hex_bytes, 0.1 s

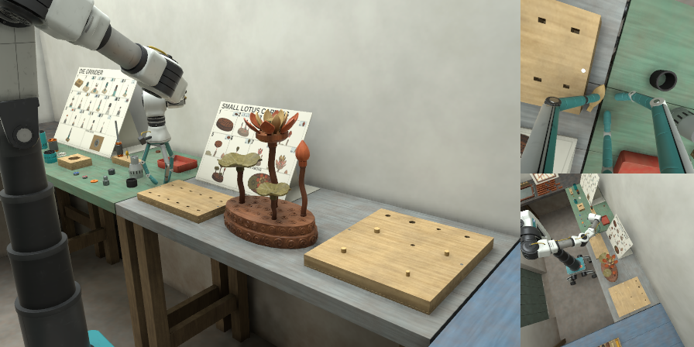R -364 525 1575, -1 100 2, -53 -2 85, 34, tips 0 -23 199, 21 12 199, -20 12 199. Base. Camera 543, -1 31 95, 100 4 0

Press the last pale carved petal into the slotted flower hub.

7CC813801800800800CE9800800800800800800800800800800800800
